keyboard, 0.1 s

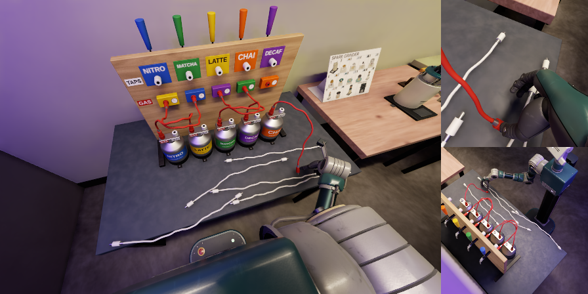R 435 669 329, -31 90 29, 93 23 28, 56, tips 15 11 124, 24 82 126, 6 82 125, -10 40 66, -21 39 60. Base. Head -16 56. Camera 720, 0 83 56, 100 0 0

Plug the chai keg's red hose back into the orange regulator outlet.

> a2 r4 s4
